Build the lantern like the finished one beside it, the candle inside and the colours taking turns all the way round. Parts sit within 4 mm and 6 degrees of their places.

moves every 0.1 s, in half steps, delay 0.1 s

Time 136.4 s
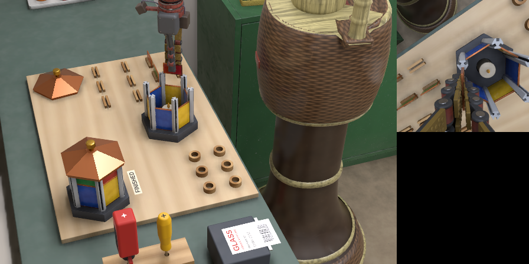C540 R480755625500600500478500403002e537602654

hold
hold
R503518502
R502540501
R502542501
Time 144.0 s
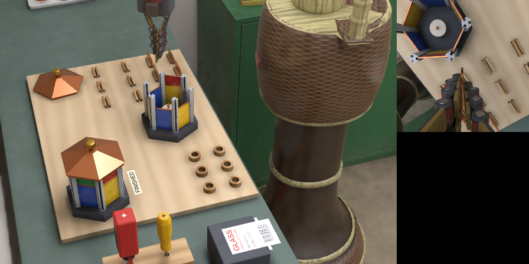C540 R470750635500600500405500531002e535601659

R495502449498540499500
R495506456498540499500
R496506466497538501500
R498508477499532502500
R501506487499522502500
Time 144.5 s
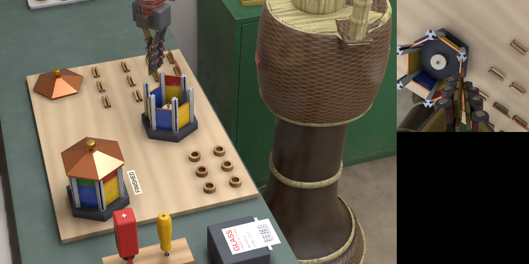C540 R468751623500600500420500560002e532604654

R503502495500512500500
hold
hold
R501502503
R501508503
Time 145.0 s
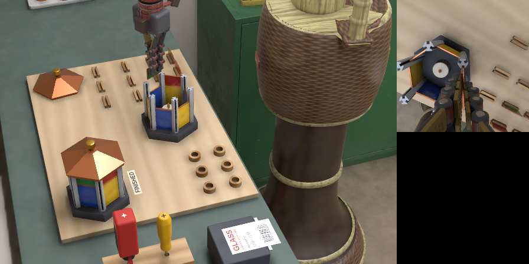C540 R468752621500600500427500568002e531605652

R502512504
R502512504499502502500
R501506503
hold
hold
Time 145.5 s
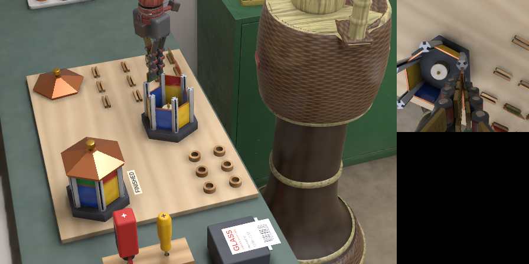C540 R468756621500600500427500569002e530606652

R503496502
hold
R503512502
R502532501
R501542503
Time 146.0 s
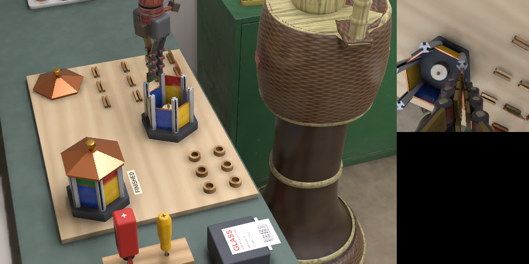C540 R468758621500600500427500569002e528608651

R501534503
R505518503
R505504503
hold
hold
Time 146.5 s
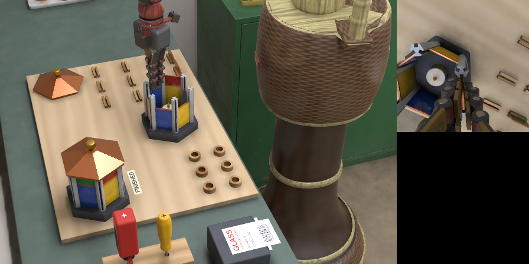C540 R468764621499600500427500569002e526611650

R502500504500500500510
R502500504500500500508
hold
hold
hold
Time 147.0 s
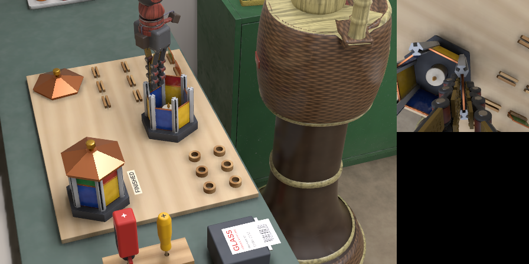C540 R468765621499600500427500569014e525611649

R503486502
R503472502498500499508
R503454502
R502440504
R504436512500490500500
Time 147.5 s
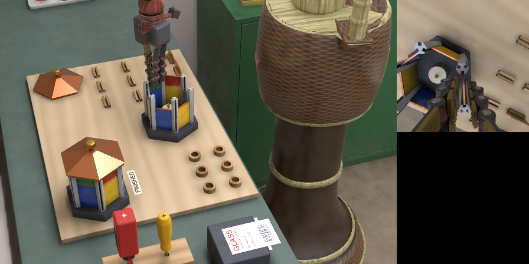C540 R468758621500600499427500569014e530606652

R508442524502476501500
R513462539502466501500
R518486554501464498500
R521514568501466498500
R522538581500466500500
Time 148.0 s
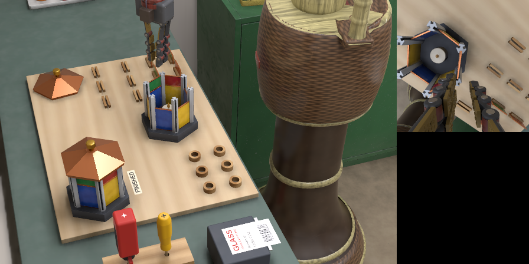C540 R470748629500600500414500551022e535601657

R525552587500464500500
R528554589500464500500
R527552588502466501500
R528552589502466501500
R526554586502464501500
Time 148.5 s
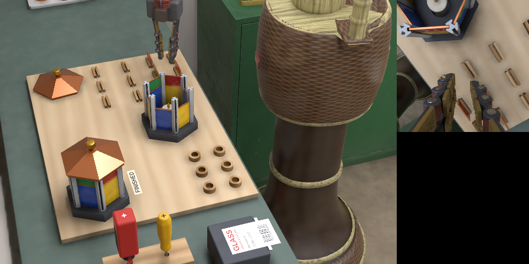C540 R476762651500600499402500521022e531604666

R525556583502464501500
R522554573502464501500
R517546558502466501500
R514536542502466501500
R509528530502464501500
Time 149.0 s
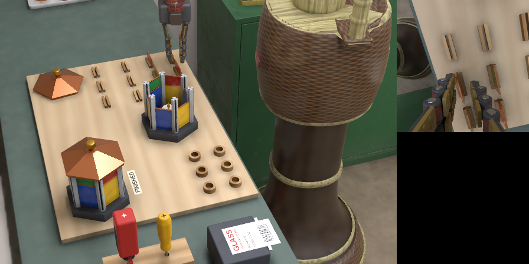C540 R482776671500600499401500488022e524611675

R506516516502474501500
R503504507502488501500
hold
hold
hold
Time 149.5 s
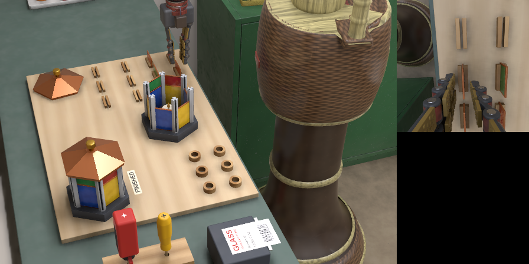C540 R483781675500600500405500470022e521614677

hold
hold
R500498500
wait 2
R503500502
R502514504
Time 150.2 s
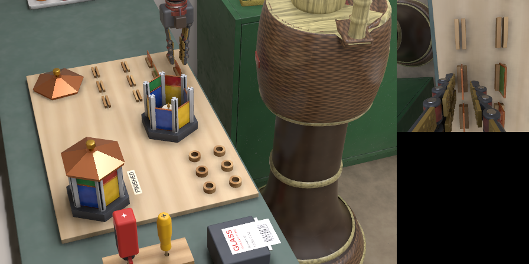C540 R482781675500600500405500470022e521614677

R501528503
R502534501
R502530501
R502518501
hold
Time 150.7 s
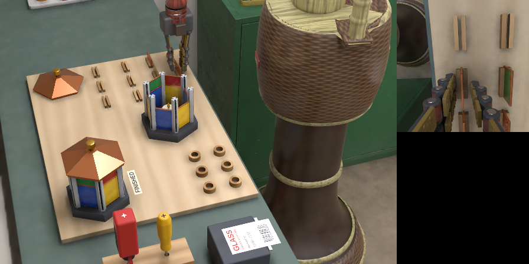C540 R482788675500600500405500470022e516619677

R503496502
R503496502500500500478
hold
hold
hold
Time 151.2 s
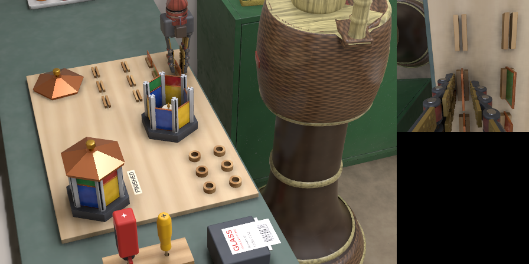C540 R483789675500600500405500470022e516620677

hold
hold
hold
hold
hold
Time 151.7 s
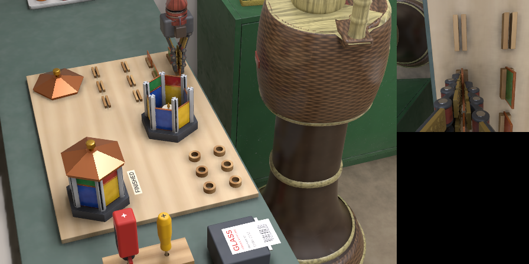C540 R482789675500600500405500470003e516620677

hold
R502494501
R502482501
R502466501
R502448501
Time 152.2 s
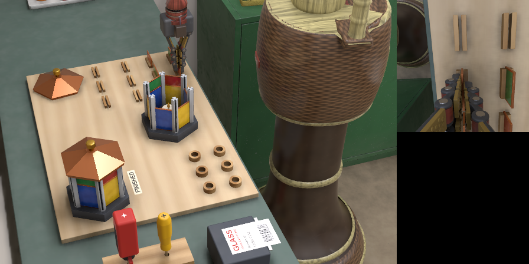C540 R482788675500600500405500470002e517619677

R502434501
R500420496
R499414490
R495418475
R490430460
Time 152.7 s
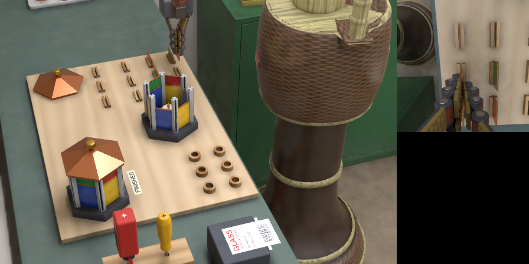C540 R482770674499600500405499470002e529606676

R486444441
R480454428
R477462417
R477468409
R478472408
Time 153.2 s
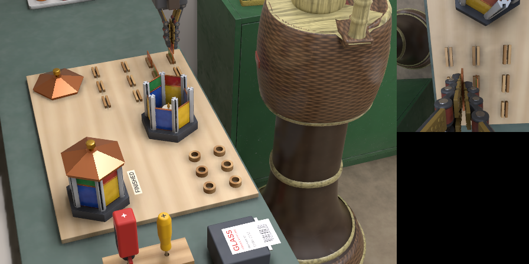C540 R478756657500600501405500470002e536600669

R474470407
R476472408
R477472407
R477472407
R476472408
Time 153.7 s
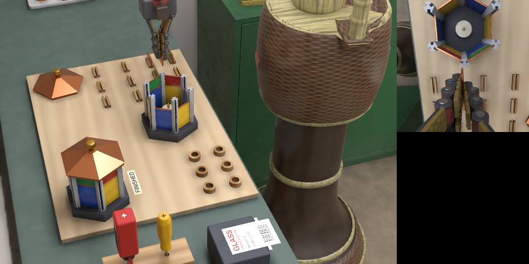C540 R470748629500600501405500470002e535601656

R478486419
R483502434
R486514451497502501500
R491518466
R497522482
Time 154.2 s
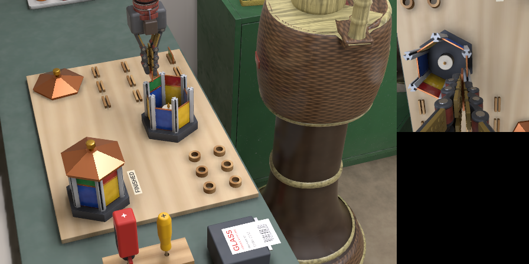C540 R465747611500600501404500471002e532605648

R500522496
R502514501
hold
hold
R503496502
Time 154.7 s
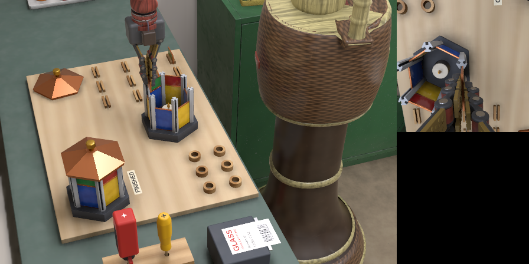C540 R465752608500600500404500471002e529608646

hold
hold
R501502503
R502508501
R503512502500498500500
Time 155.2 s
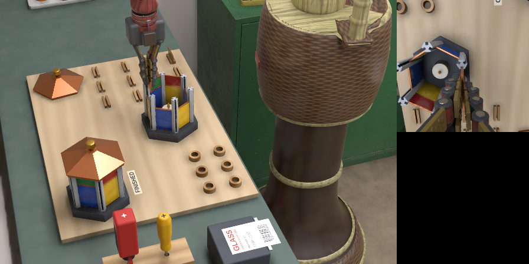C540 R465753608500600500404500471002e529608646

R503512502
R502508504
hold
hold
hold
hold
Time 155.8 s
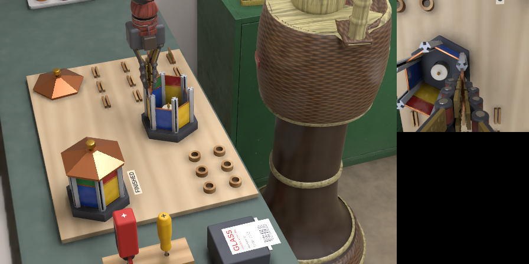C540 R465756608500600500405500470002e527610645

R502518501
R502540501
R503542502
R502528501
R503512502
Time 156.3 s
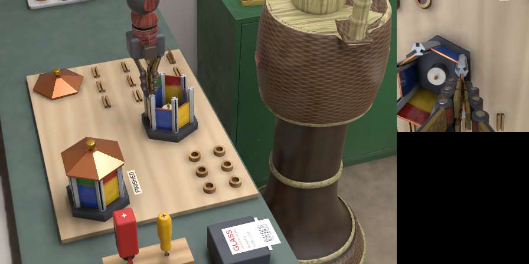C540 R465764608500600500405500470002e524614643

hold
hold
hold
R502500504500500500510
R502500504500500500508
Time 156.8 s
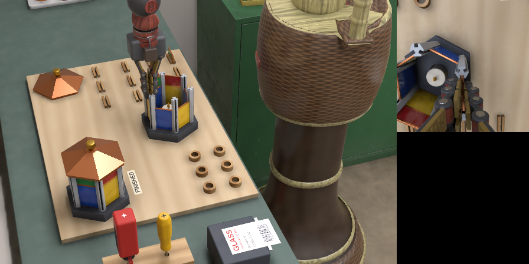C540 R465764608500600500405500470002e524614643

hold
hold
hold
hold
hold
hold
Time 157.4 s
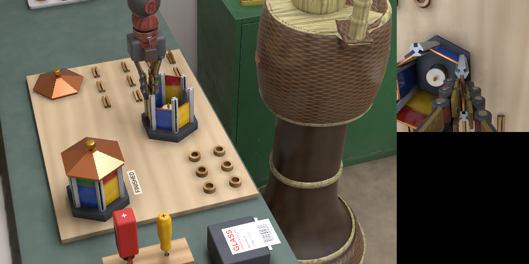C540 R465765608500600500405500470014e523615643

R503492502
R503480502
R503464502500500500508
R502446504
R503436507
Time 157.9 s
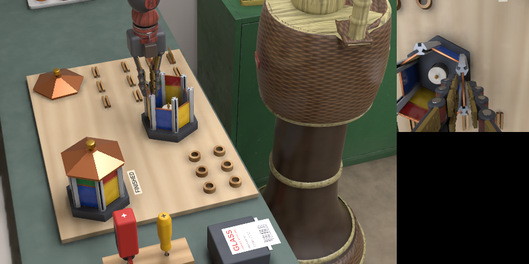C540 R465760608500600500405500470014e525613643

R503436518
R503444533
R503462552
R503484566
R504510583
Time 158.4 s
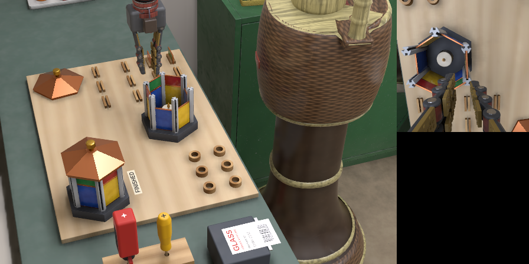C540 R465747618500600500405500470022e532604652

R503528595
R505536600
R505536600
R506534599
R506536599
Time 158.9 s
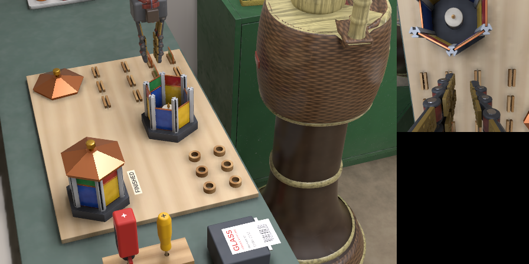C540 R465756641500600499405500470022e530604660

R504538598
R504542593
R504550579
R502558563
R501560546
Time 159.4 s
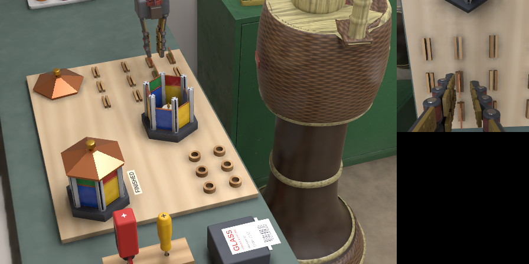C540 R466770666500600499405500470022e521611672

R501552532
R504542517
R504534505
R502518501
hold
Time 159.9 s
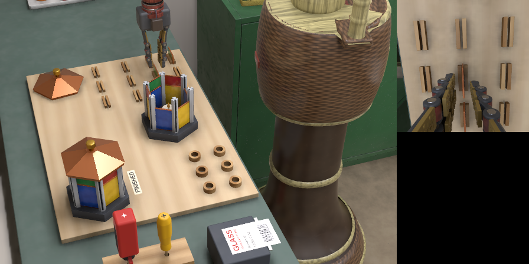C540 R466781670500600500405500470022e515618674

hold
hold
hold
R502514501500502500500
R502530501
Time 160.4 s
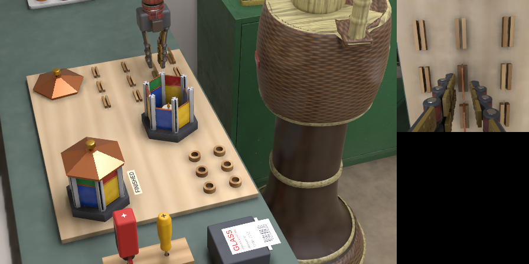C540 R466782670500600500404500471022e514619674

R502536501
R499530502
R502516501
R503502502
hold
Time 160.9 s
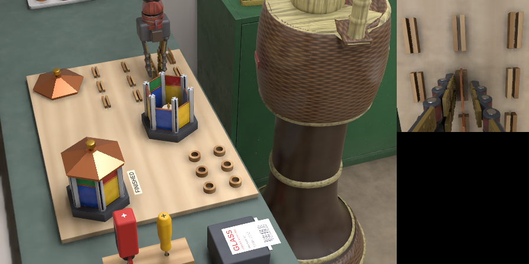C540 R466789669500600500404500471022e510624673

R503496502499500502478
hold
hold
hold
hold
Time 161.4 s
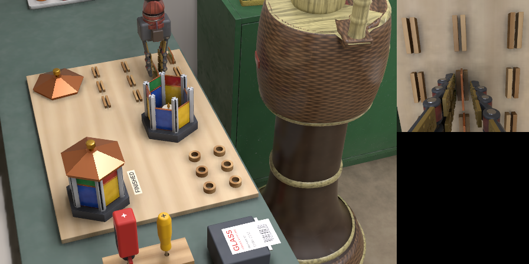C540 R466789670499600500404499471019e510624673

hold
hold
hold
hold
hold
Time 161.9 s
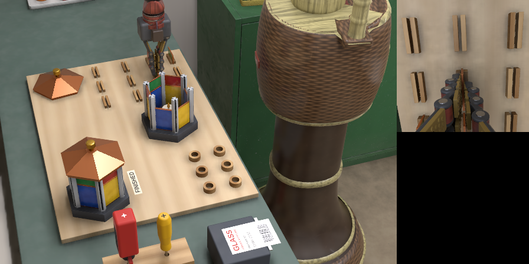C540 R466789670499600500404499471002e510624673

R501494503
R501482503
R502466501
R502446501
R503430502
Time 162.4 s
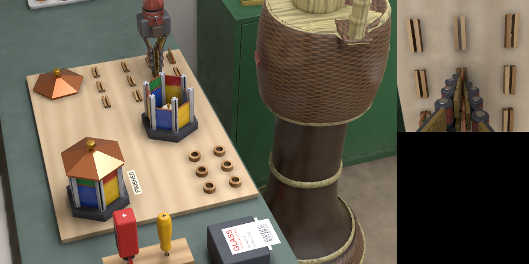C540 R466783670499600500404499471002e514619674

R503412502499496497500
R503400499499490497500
R504404491501482498500
R505416477500476500500
R505432458500470500500
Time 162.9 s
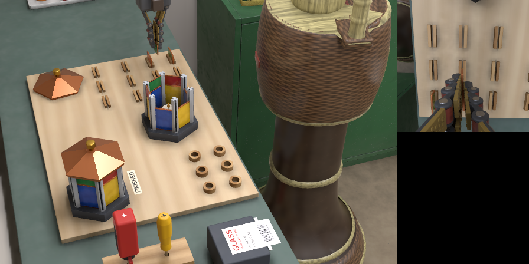C540 R466761668499600500407499462002e525607674

R507446441499468497500
R512464422499466497500
R512478408498464499500
R513486402500464500500
R514486400498466499500
